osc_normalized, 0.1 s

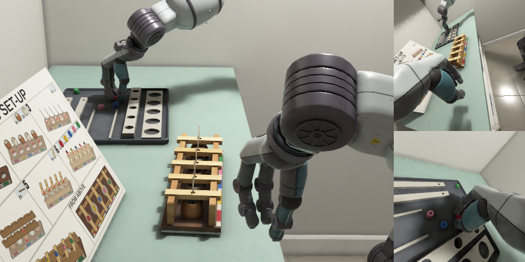R 733 -604 25, 0 0 -100, 50 -87 0, 10, tips 21 43 153, 34 74 154, 9 73 154. L 638 349 141, 0 0 -100, -15 99 0, 20, tips 21 -38 153, 30 -78 155, 6 -78 154. Base. Camera 923 974 559, -25 -89 -38, -96 26 2

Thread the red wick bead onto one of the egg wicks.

[0.000, 0.001, 0.017, 0.000, 0.000, 0.000, 1.00, 0.000, 0.000, 0.000, 0.002, -0.007, 0.004, 0.000, 0.000, 0.000, 0.000, 0.000, 0.000, 0.000, 0.000, 0.000, 0.66, 0.000, 0.000, 0.000, 0.000, 0.000, 0.000, 0.000, 0.000, 0.000, 0.000, 0.000, 0.000]
